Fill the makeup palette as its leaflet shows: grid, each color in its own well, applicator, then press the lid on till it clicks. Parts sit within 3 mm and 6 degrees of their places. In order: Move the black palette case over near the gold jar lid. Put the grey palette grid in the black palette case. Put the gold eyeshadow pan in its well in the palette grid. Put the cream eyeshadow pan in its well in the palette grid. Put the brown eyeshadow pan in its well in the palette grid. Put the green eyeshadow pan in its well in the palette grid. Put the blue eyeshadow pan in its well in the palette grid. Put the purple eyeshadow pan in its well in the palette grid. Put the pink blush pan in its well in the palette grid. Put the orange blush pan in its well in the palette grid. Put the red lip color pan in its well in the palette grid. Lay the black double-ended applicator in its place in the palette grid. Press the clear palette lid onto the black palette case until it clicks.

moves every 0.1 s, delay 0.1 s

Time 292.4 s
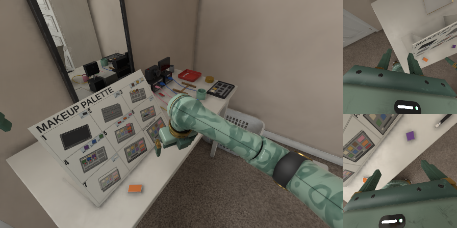C538 R504612347488596527592500540110e573585304 L408560314492596528595500530044e372535246

B492549435
B492552431
B492554429
B492556428
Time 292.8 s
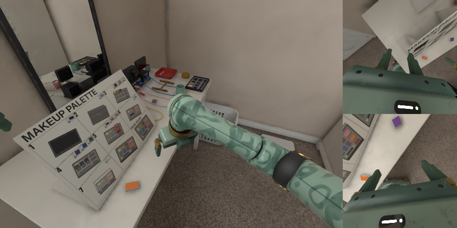C538 R504612347488595527592500540110e573585304 L408559314492596528595500530044e371535246

B491557426
B491557425
B491557425
B491558425
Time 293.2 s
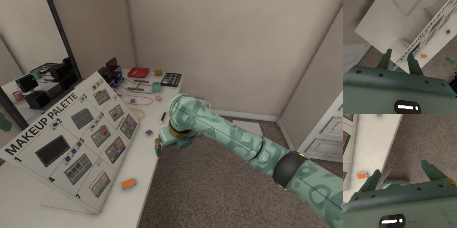C538 R504612347488595527592500540110e573585304 L408560314492596528595500530044e372535246

B492558425
B492556427
B492554428
B492552431
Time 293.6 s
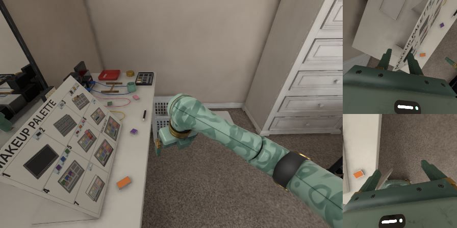C538 R504612347488595527592500540110e573585304 L408560314492596528595500530044e372535246

B492551434
B492548438
B492545441
B493541445
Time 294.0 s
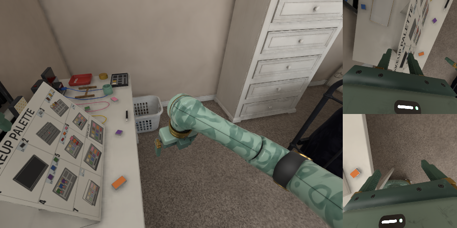C538 R504612347488595527592500540110e573585304 L408560314492596528595500530044e372535246

B494537451
B494534455
B495530461
B495525467
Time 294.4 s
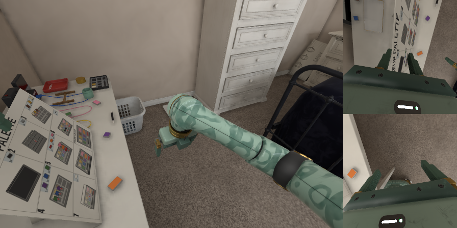C538 R504612347488596527592500540110e573585304 L408560314492596528595500530044e372535246

B496521473
B497516479
B498511485
B499506492
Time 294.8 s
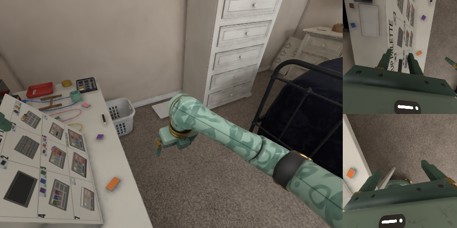C538 R504612347488596527592500540110e573585304 L408560314492596528595500530044e372535246

hold
hold
hold
L490498504501499500500
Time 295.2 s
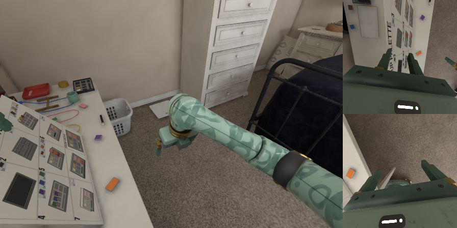C538 R504612347488596527592500540110e573585304 L408560314492596528595500530044e372535246

L478496511
L464495518501498501500
L454494523502497502500
L449492526503496502500
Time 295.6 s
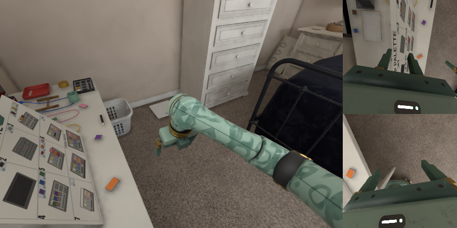C538 R504612347488596527592500540110e573585304 L399558319491595529595500531044e372536246

L447492527504496501500
L446492528504496502500
L445494527504496502500
L445501525504496502500
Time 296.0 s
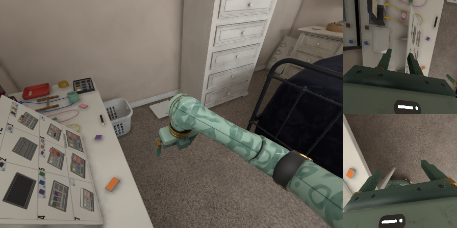C538 R504612347488596527592500540110e573585304 L377555331488594532593499536044e374537250

L445510520504495503500
L448523514506494504500
L453534507507492506500
L460544500507491506500
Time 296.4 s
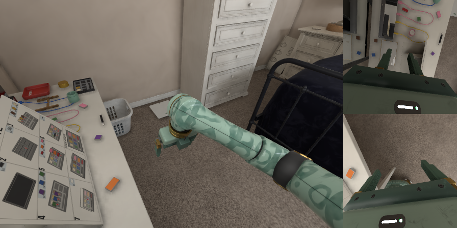C538 R504612347488596527592500540110e573585304 L354560340484592536590499543044e377540256

L468549494507492506500
L473552490507492505500
L475553489506492505500
L476554489506493505500
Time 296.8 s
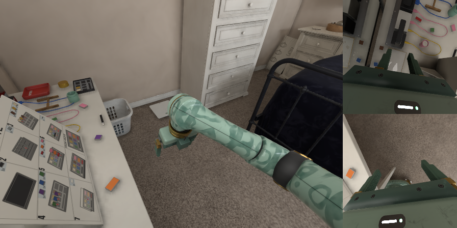C538 R504612347488596527592500540110e573585304 L339581339472587541584501554044e374551249

L477554488506493505500
L477554488506493504500e498518484
L477553488506493504500
L478551488506493504500
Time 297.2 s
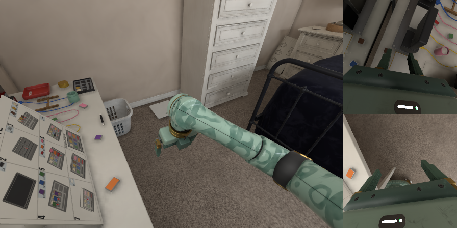C538 R504612347488596527592500540110e573585304 L329604334463582544578502563044e372560241

L480546489505493504500
L485535492504495503500
L491523495503497502500
L496511497
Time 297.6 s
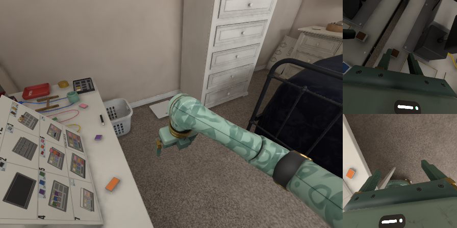C538 R504612347488596527592500540110e573585304 L320623330455577546571501570044e374567240

hold
hold
hold
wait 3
L499500500
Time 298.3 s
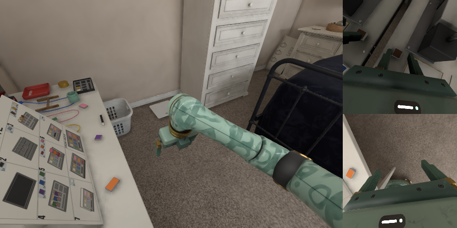C538 R504612347488596527592500540110e573585304 L319626330453576546570500571044e375568240

L498502501500501500500
L497503501500502500500
L497502501500502500500
L497502501500502500503
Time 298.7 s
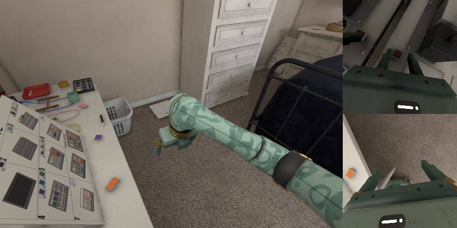C538 R504612347488596527592500540110e573585304 L318627330454576547572500570044e375569241

L497502501501503500500
L497503500501502500495
L497503500500502500500
L498503501
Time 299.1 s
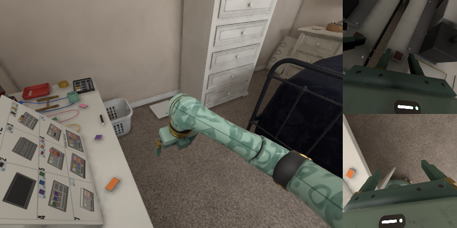C538 R504612347488596527592500540110e573585304 L317628331456575549574500568042e376569243

L499504500500501500500
L500505500
L500505499
L500504500
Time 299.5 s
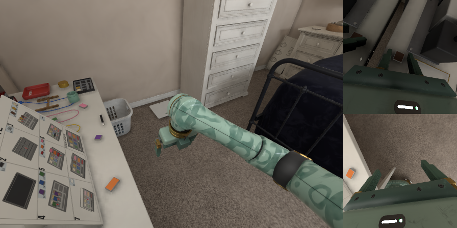C538 R504612347488596527592500540110e573585304 L316630331457575549575500566042e377570244

L500504499
L500504499
L500505499
L500506500
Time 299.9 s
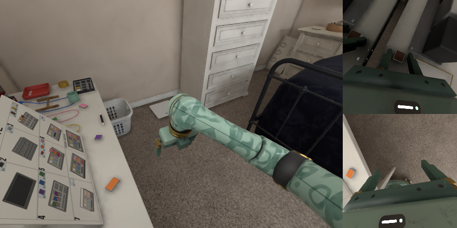C538 R504612347488596527592500540110e573585304 L316632331457575549575500566042e378571245

L500499500
hold
hold
hold
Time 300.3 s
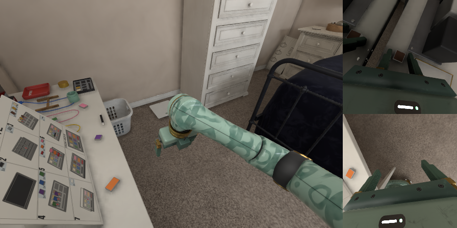C538 R504612347488596527592500540110e573585304 L316632331457575549575500566042e378570245

hold
hold
L500497500
L500495499
L500495499
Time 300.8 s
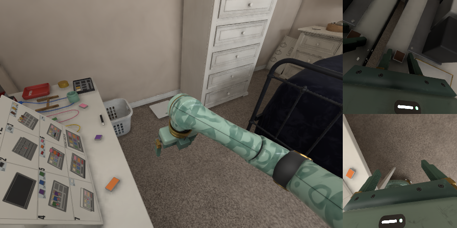C538 R504612347488596527592500540110e573585304 L316632331457575549575500566042e378570245

hold
hold
L500499500500500500460
L501499500500500500460
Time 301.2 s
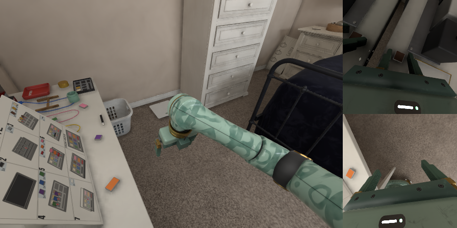C538 R504612347488596527592500540110e573585304 L316631331457575549575500566042e377570245

L501500500500500500467
L500500499
hold
L501499498
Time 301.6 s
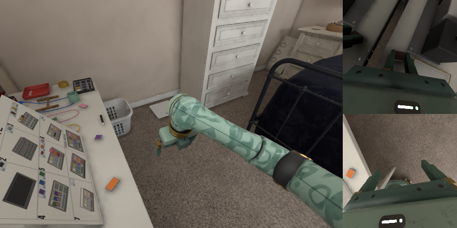C538 R504612347488596527592500540110e573585304 L316631331457575549575500566025e377570245

L503498496
L504494496
L504491496
L504484495
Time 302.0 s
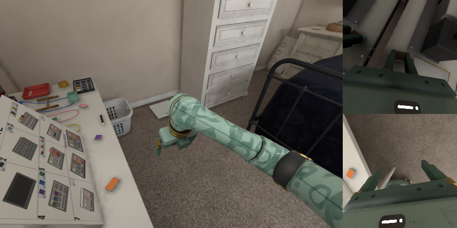C538 R504612347488596527592500540110e573585304 L317629330456575549575500566025e376570242

L504477495
L505470495
L505468495
L503478497
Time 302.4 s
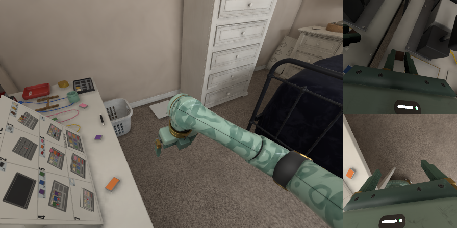C538 R504612347488596527592500540110e573585304 L319619328456575549575500566025e372566236

hold
hold
L500499500
hold
